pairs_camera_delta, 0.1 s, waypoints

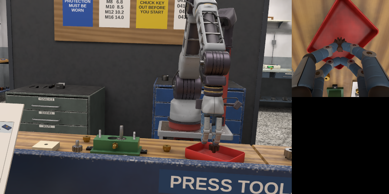R 209 142 973, -4 99 16, -8 16 -98, 5, tips 18 -11 146, 18 10 146, -18 4 145, -18 -5 145. Camera 363, 3 -99 -17

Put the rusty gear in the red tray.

position x=-1 y=+22 z=+4 rotation rx=+0.0 ry=-0.1 rz=+0.2 grip=-5 thumb thumb_x=+1 thumb_y=+21 thumb_z=-11 index index_x=+0 index_y=-31 index_z=-18 middle middle_x=+0 middle_y=-27 middle_z=-17 ring ring_x=+0 ring_y=+28 ring_z=-17
